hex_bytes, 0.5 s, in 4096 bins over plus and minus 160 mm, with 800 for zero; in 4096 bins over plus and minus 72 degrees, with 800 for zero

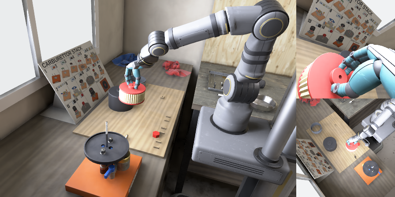R -27 370 756, 0 100 0, -62 0 79, 27, tips 13 17 104, 20 57 105, 5 56 105. Base. Camera 1430, 4 49 87, 100 -9 0

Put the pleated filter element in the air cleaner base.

BEE52667D80D80668EDA3800800800800800800800800800800800800
